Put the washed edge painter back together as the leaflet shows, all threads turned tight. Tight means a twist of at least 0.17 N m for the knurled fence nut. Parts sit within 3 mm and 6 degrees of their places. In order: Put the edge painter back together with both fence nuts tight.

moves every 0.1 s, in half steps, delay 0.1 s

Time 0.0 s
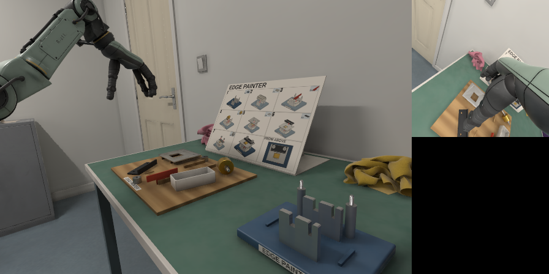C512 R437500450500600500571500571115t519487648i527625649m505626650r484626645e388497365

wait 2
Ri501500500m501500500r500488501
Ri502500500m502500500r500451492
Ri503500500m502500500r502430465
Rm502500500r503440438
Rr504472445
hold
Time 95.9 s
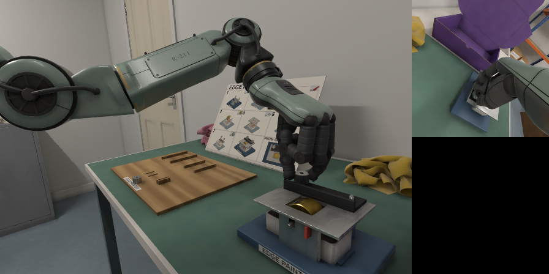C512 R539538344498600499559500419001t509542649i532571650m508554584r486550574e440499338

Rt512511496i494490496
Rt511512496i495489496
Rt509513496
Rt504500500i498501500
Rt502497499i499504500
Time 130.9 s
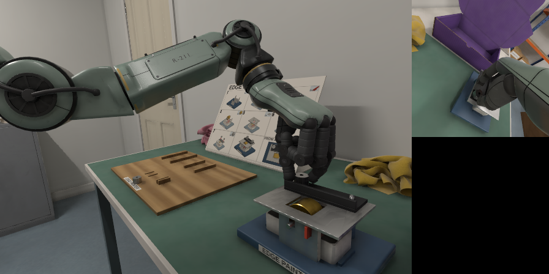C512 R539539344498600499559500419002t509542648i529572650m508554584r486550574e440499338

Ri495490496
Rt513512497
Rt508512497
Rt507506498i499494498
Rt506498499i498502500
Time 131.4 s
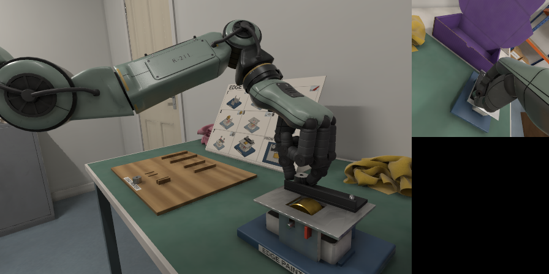C512 R539539344498600499559500419006t515539648i522574649m508554584r486550574e440499338

Rt506495500i498505500
hold
Rt501497500
Rt499499500i501501500
hold
Rt500500501i499500500
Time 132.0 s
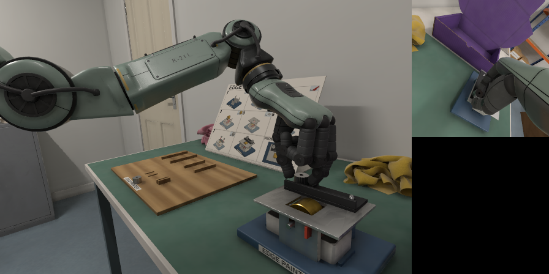C512 R539539344498600499559500419014t520534648i521579649m508554584r486550574e440499338

Rt499499500i499500500m500500503r500499503
Rr501498505
Rt499501500i500501501m500499505
R497490503t500504500i500498500
R490474507498496501500t500498500i500501500r500500501
R474466518498488501500t500494500i499504500
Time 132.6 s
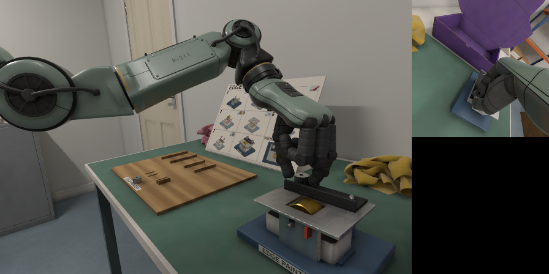C512 R539538345498600499559500419013t519534649i520580650m508552589r487548579e440499338

R455466532498480499500t500493500i499505500
R437474543498472499500
R421486552498468501500
R413498552497468503500
R410506550497468503500
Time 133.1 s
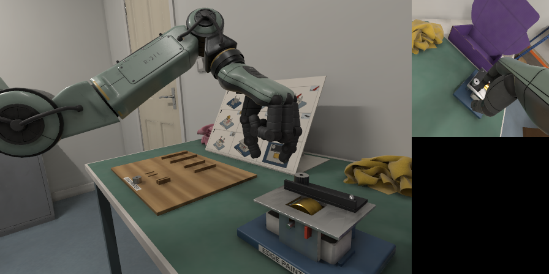C512 R525531354500600497575498433021t519528649i520585650m508552590r487548580e429510341

R410510548499468502500
R409516547499468502500
R411520546499470502500
R411522546499470504500
R411524546501470504500
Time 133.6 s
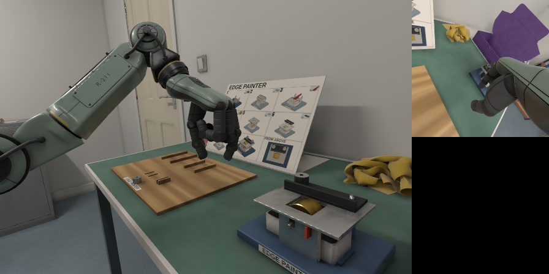C512 R501534367501600495591497459021t519528648i520585650m508552590r487548580e410525341

R412524548501470504500
R412524548501470504500
R412526548503470503500
R412526550503470503500
R415526553503470503500
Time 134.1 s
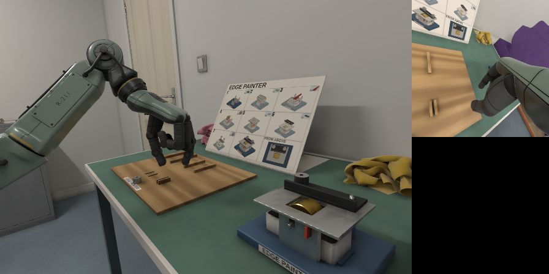C512 R477540381501600496599499486021t519528648i520585650m508552590r487548580e393534338

R418524556503468503500
R418522556504468501500
R430518553504470501500
R444514545503474503500
R460510536503482503500
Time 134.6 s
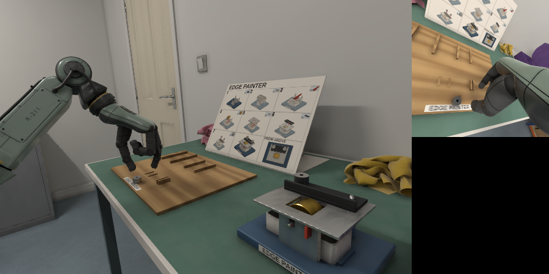C512 R455546396501600498599499516021t519528648i520585650m508552590r487548580e380538334

R476506526502488501500
R487502514502494501500
hold
hold
R502514499
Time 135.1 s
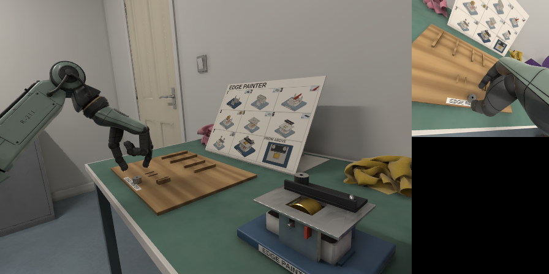C512 R449547402500600499597500526021t519528648i520585650m508552590r487548580e378539333

R500528500
R499534498
R499534498
R500528500
R500520500
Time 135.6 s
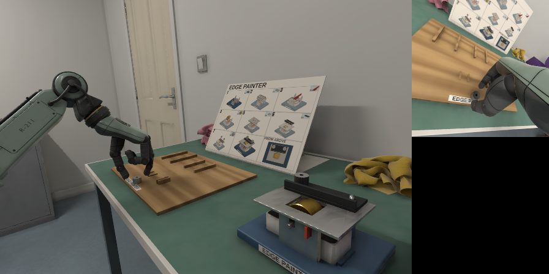C512 R449554402500600499597500525021t519528648i520585650m508552590r487548580e376540330

R500510500
hold
hold
Rt500504500i500497500
Rt500507500i501493500
Rt500510500i501490500
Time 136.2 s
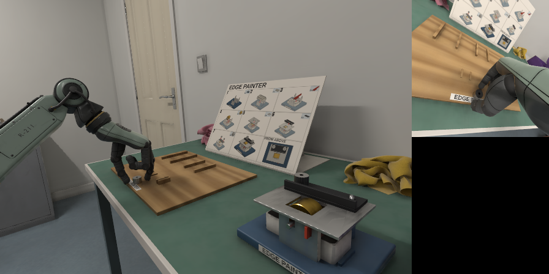C512 R449557402500600500597500525020t520529649i520584650m508552590r487548580e375540329

Rt500501500i500497500
Rt500504499i500496499m500500499r500500499
Rt500508498i501492498m500499496r500500496
Rt501512497i502489497
Rm500500496r500500496
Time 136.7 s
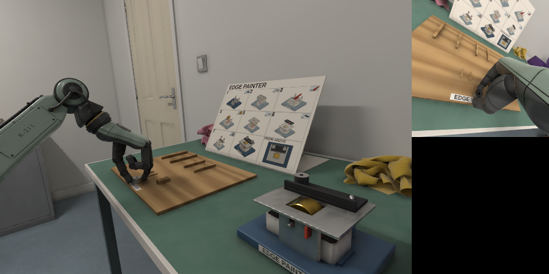C512 R449557402500600500597500525008t519537648i521576650m508552588r487548578e375540329

Rm500500496r500500497
Rm500500496r500500497
Rm500500496r500501497
Rm500500496r500501497
hold
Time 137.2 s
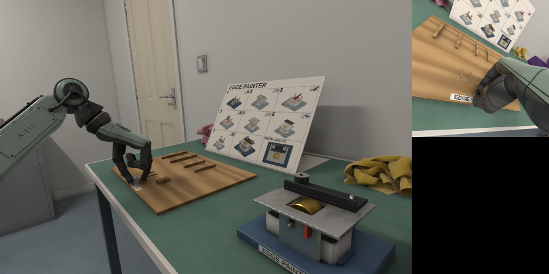C512 R449557402500600500597500525006t519538648i521575649m509552582r487549573e375540329

R500490500m500500497r500501497
R500472500
R509456495m500501498r500501498
R523444487500504500500t502509498m500501498r500501498
R545442477499512498500
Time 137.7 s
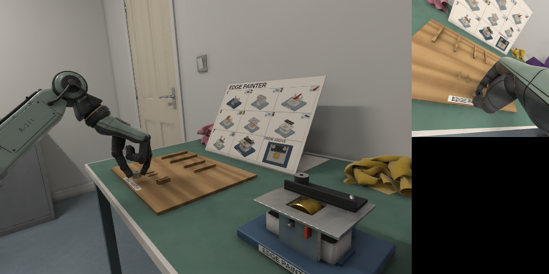C512 R449551401500600500597500525007t519538648i521575649m509552577r487550569e377540331

R565446465498522499500
R579452457498528499500
R585456455497530497500
R584462453497532497500
R584466453499532498500
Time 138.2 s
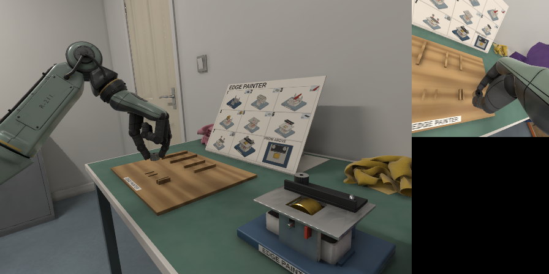C512 R467537391502600499600499505007t520538648i521575649m509553576r487551567e390535339

R586468451499530498500
R588470450499532496500
R587474448499532496500
R587478446499530498500
R586484444499530498500
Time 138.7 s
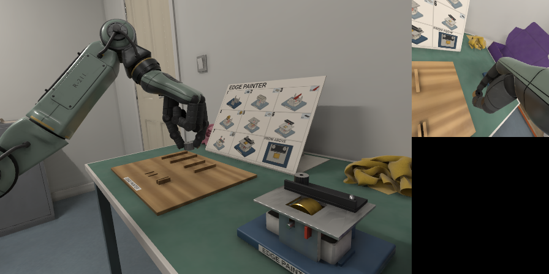C512 R491529377502600498597497475007t520538648i521575649m509553576r487551567e406527343

R586488442499530498500
R585492441500530500500
R584494439500528500500
R584500439499528498500
R584506437501528498500
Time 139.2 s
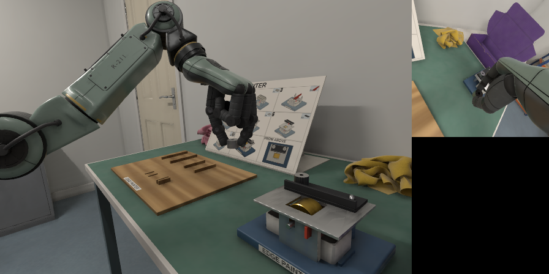C512 R515526361500600498586499449007t520538648i521575649m509553576r487551567e422516341

R581510435502528499500
R580516436500528500500
R576520437500526500500
R572524438500522500500
R565526442502520499500
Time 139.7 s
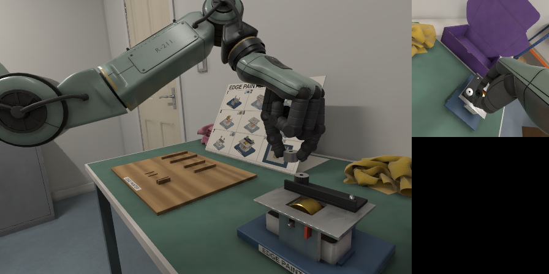C512 R537529342498600498569500428007t520538648i521575649m509553576r487551567e438503336

R554526449501516498500
R542524459499510498500
R530520473499504498500
R518514484
R507508494
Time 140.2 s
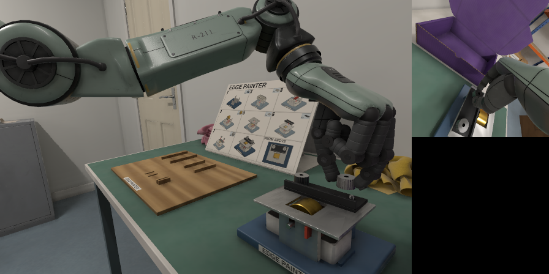C512 R550536329497600499559501419007t520538648i521575649m509553576r487551567e448490331

R502502499
hold
hold
hold
hold
R498500501502500499500
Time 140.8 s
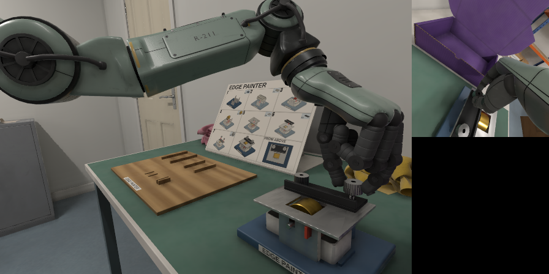C512 R552537328498600499559500419007t520538648i521575649m509553576r487551567e448489331

R498502499504500501500
R499506498
R499510498502500499500
R500510500
hold
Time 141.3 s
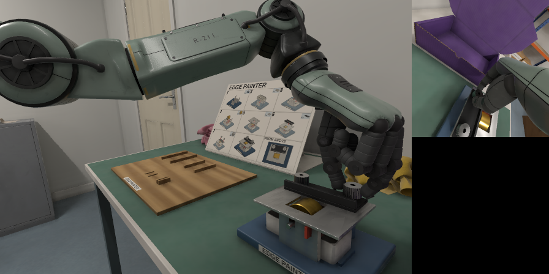C512 R551538328498600501559502420007t520538648i521575649m509553576r487551567e448490330

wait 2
Rt501508498i501492498m500500501r500500501
Rt500497500i500503500m500500502r500499502
Rt499495500i501505500m500500503r500499503
Rt494497500i506503500m500500504r500499503
Rt488502500i512499500r500500503
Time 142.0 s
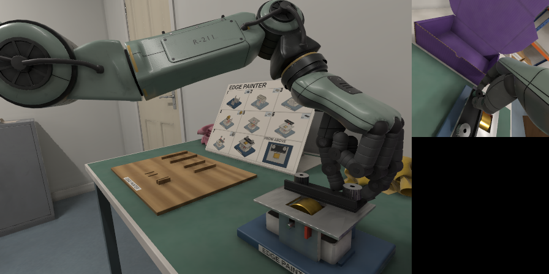C512 R551539328498600501559502420011t519535648i521577649m509553578r487550569e448491330

Rt485507500i514494500m500500503r500500502
Rt489509500i511492500r500500502
Rt497509500i503491499m500500502
Rt505511499i497489498
Rt509512498i493488496r500500501
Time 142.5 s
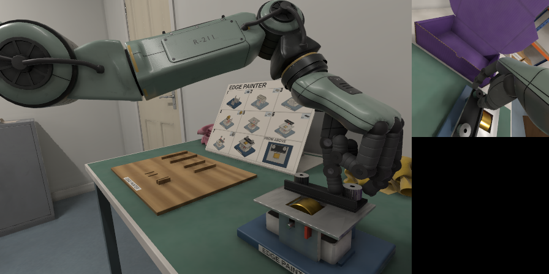C512 R551539328498600502559502420001t504541649i538570649m509553582r487550573e448491330

Rt511508499i495492498m500500501
Ri495494498
R499500498t511507498i495494497
Rt511508498i494494497
Rt512509497i494493496r500500501
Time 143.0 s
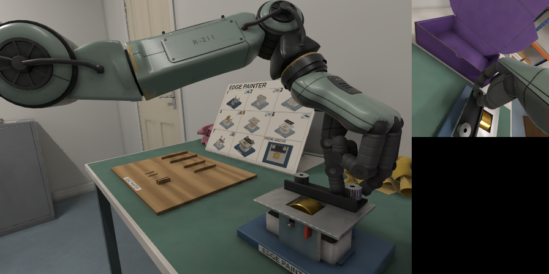C512 R551539328498600502559502420000t508541649i533568649m509553583r487550574e447491330

Rt512510496i494492496m500500501
Rt511512496i494491496
Rt510513496i495490497
Rt508514496
Rt503500499i498501500
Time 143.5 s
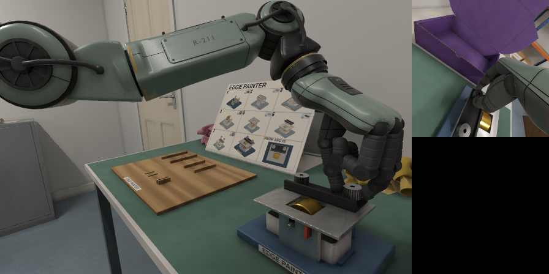C512 R551539328498600501559502420007t519537649i523573649m509553584r487550574e447491330

Rt501497499i499504500
Rt500496499i499505499
Rt496497500i502503500
Rt489500500i509500500
Rt484505500i514495500
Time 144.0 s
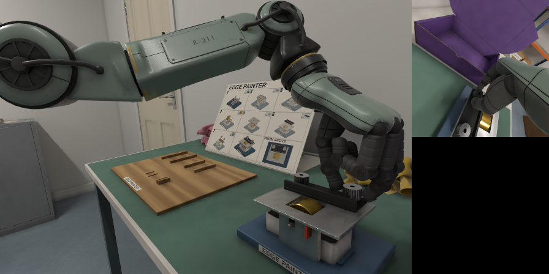C512 R551539328498600501559502420013t521534648i521578649m509553584r487550575e447491330

Rt485509500i514492500
Rt492509500i507492500
Rt502510499i500490498
Rt507512499i494488497
Rt509512498i494488496
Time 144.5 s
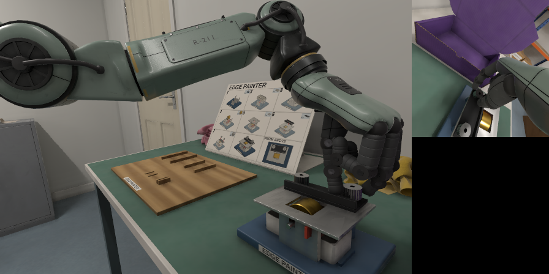C512 R551539328498600502559502420000t505542649i537569649m509553584r487550575e447491330

Rt510508499i495493498
Rt510507498i495493497
Rt511507498i494494497
Rt512508497i494493496
Rt512510497i493493496
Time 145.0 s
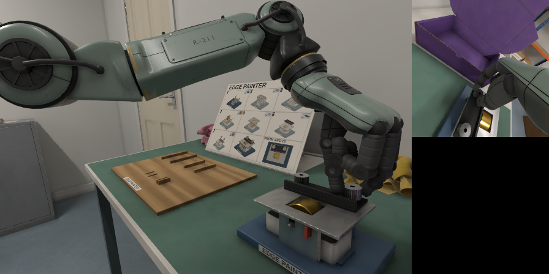C512 R551539328498600501559502420001t509541649i532569650m509553584r487550575e447491330

Rt512511496i494491496
Rt511512496i494490496
Rt509513496
Rt507514496i499489497
Rt501498499i499503500
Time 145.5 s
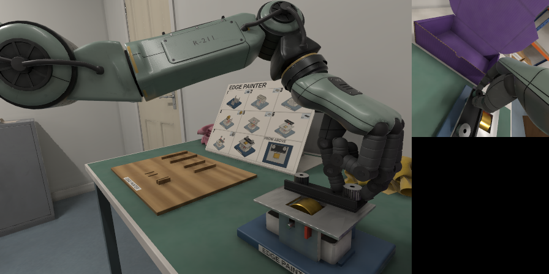C512 R551539328498600501559502420007t520537649i522574649m509553584r487550575e447491330

Rt500496499i499506500
Rt498496500i500505500
Rt492498500i506502500
Rt486503500i513497500
Rt483508500i515492500
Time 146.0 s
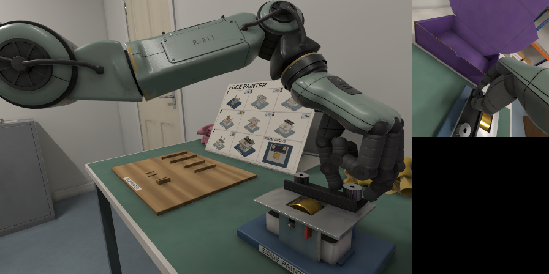C512 R551539328498600501559502420014t519533648i522579650m509553584r487550575e447491330

Rt489509500i511491500
Rt498510500i502491499
Rt506512499i496489498
Rt509512498i493488496
Rt510508499i495492498
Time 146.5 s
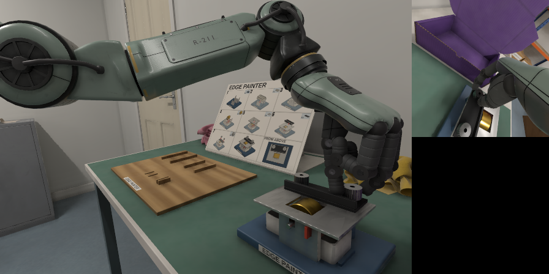C512 R551539328498600502559502420000t505543649i536567649m509553584r487550575e447491330

Rt510507499i495493497
Rt511507498i495493497
Rt511508497i494493496
Rt512509497i494493496
Rt512510496i493492496
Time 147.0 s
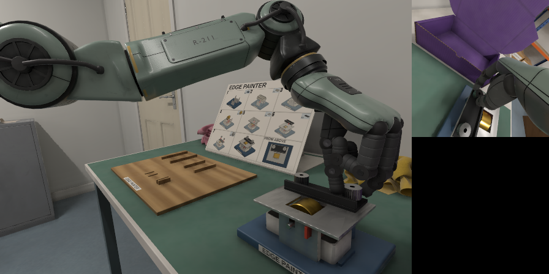C512 R551539328498600501559502420002t510540649i532570650m509553584r487550575e447491330

Rt512512496i494491496
Ri495489496
Rt508514496
Rt502499499i498502500
Rt500496499i499505500
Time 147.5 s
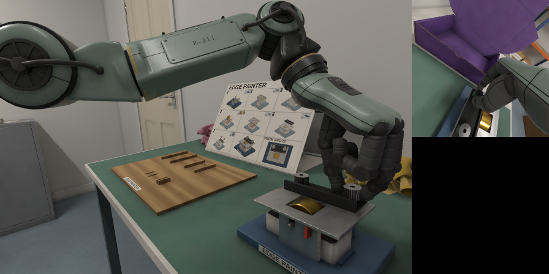C512 R551539328498600501559502420007t521537649i521574649m509553584r487550575e447491330

Rt499496499i499505500
Rt495497500i504503500
Rt488501500i511499500
Rt483506500i515494500
Rt485509500i513492500
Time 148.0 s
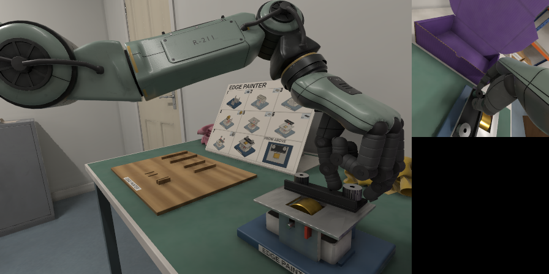C512 R551539328498600501559502420014t516533648i525579650m509553584r487550575e447491330

Rt494510500i505491499
Rt504511499i498490498
Rt509513498i494488497
Rt511508499
Ri495493497
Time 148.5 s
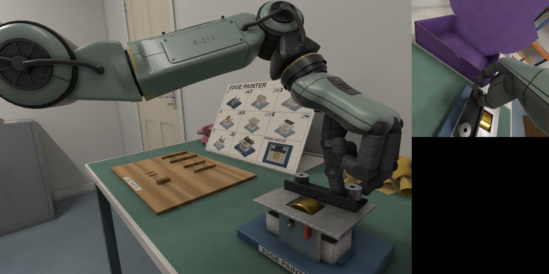C512 R551539328498600502559502420000t506544648i535567649m509553584r487550575e447491330

Rt510507499i495493497
Rt511508498i494493497
Rt511509497i493493497
Rt512510496i493492496
Rt512511496i494491496
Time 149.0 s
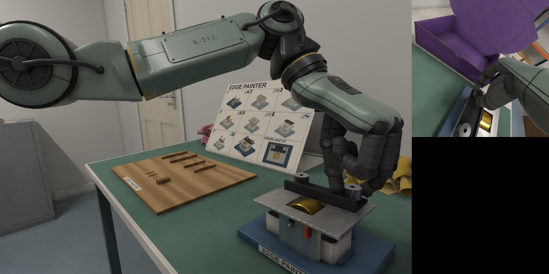C512 R551539328498600501559502420003t511539649i530570650m509553584r487550575e447491330

Rt511513496i495490496
hold
Rt503500499i498501500
Rt501498499i499504500
Rt500496499i499505500
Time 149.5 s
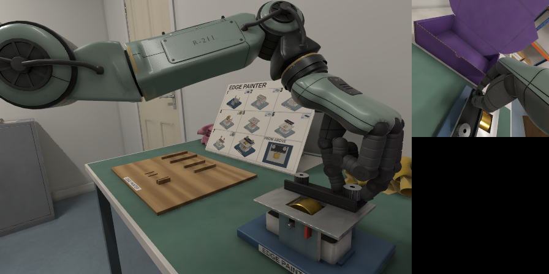C512 R551539328498600501559502420008t521537649i521574650m509553584r487550575e447491330

Rt497497500i501504500
Rt491499500i508501500
Rt485504500i514496500
Rt484508500i515492500
R500500500t491509500i509491500
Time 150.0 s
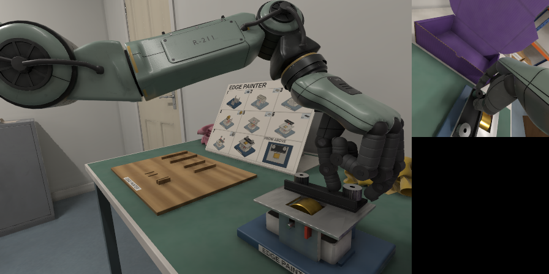C512 R551539328498600501559502420012t512534648i529578650m509553584r487550575e447491330

Rt500510500i500490499
Rt506512499i494488497
Rt509512498i493488496
Rt510508499i495493497
Rt511507499
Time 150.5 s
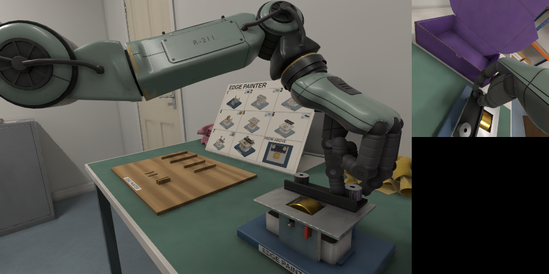C512 R551539328498600502559502420000t506544649i535567649m509553584r487550575e447491330

Rt512507498i495493497
Rt512508497i494493496
Rt512509496i493492496
Rt511511496i493491496
Rt511512496i494490496
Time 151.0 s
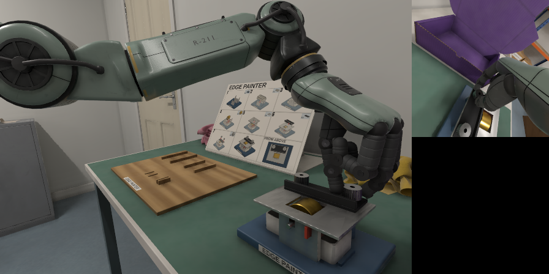C512 R551539328498600501559502420004t512539649i529571650m509553584r487550575e447491330

Rt510513496
Rt508514496
Rt502499499i499502500
Rt500496499i499505500
Rt498496500i499505500
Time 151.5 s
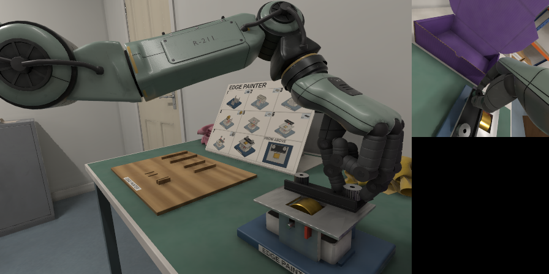C512 R551539328498600501559502420008t522537649i521574649m509553584r487550575e447491330

Rt493498500i505503500
Rt487502500i512498500
Rt484507500i516493500
Rt488509500i512491500
Rt496510500i504491499
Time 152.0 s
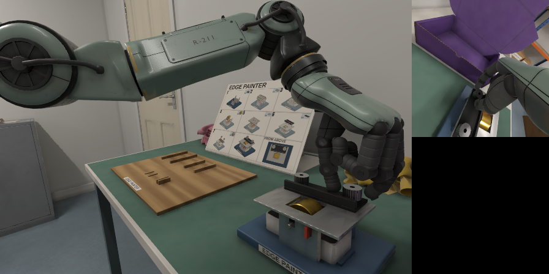C512 R551539328498600501559502420010t509536648i533576650m509553584r487550575e447491330

Rt504511499i496490498
Rt509512498i493488496
Rt510508499i494492498
Rt510507499
Rt511507499i495493497
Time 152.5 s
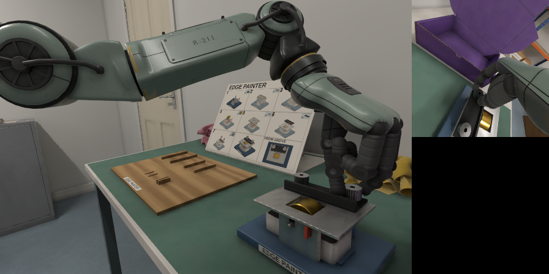C512 R551539328498600502559502420000t506543649i534567649m509553584r487550575e447491330

Rt511508497i494493496
Rt512509497i494493496
Rt512510496i494492496
Rt511512496i494491496
Rt511513496i495490496
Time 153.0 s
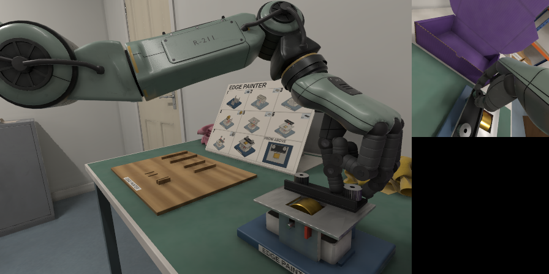C512 R551539328498600501559502420005t514538649i528572650m509553584r487550575e447491330

hold
Rt503500499i498501500
Rt501497499i499504500
R501500502t500496499i499505500
Rt496497500i502503500
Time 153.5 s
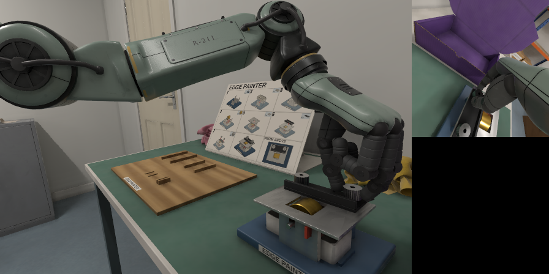C512 R551539328498600501559502420009t521536648i521576650m509553584r487550575e447491330

Rt489500500i509500500
Rt484505500i515495500
Rt484509500i514492500
Rt492509500i507492500
Rt502511499i499490498
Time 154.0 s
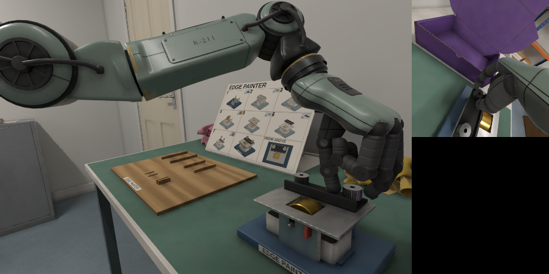C512 R551539328498600501559502420007t505537648i535574650m509553584r487550575e448491330

Rt508513498i494488497
Rt510512498i494489496
Rt510507500i495493498
Rt511507499i495493497
Rt512507498i495494497
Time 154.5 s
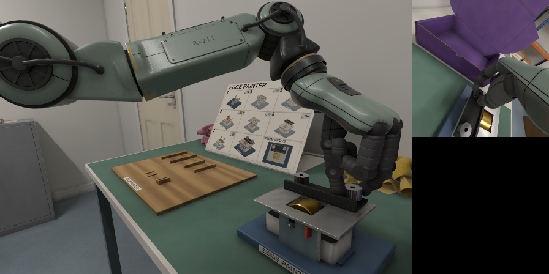C512 R551539328498600501559502420000t506544649i534567649m509553584r487550575e447491330

Rt512508497i494493496
Rt512509496i493492496
Rt512511496i493491496
Rt511512496i494490496
Rt510514496
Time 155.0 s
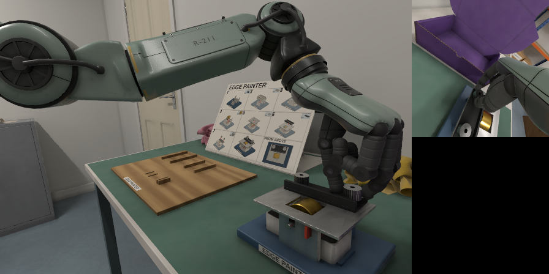C512 R552539328498600501559502420006t515538649i526573650m509553584r487550575e448491330

Rt507514496i499489497
Rt501498499i499503500
Rt500495499i500505500
Rt498496500
Rt492498500i507502500
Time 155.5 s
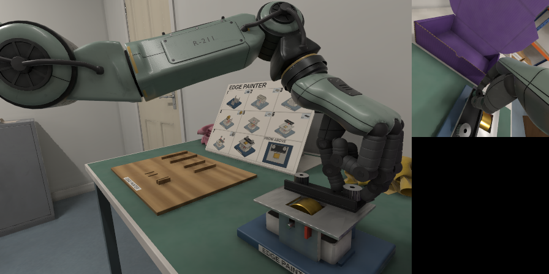C512 R551539328498600501559502420010t522535648i521576649m509553584r487550575e447491330

Rt485503500i512497500
Rt483508500i515493500
Rt488509500i510492500
Rt498510500i502491499
Rt506512499i496489498
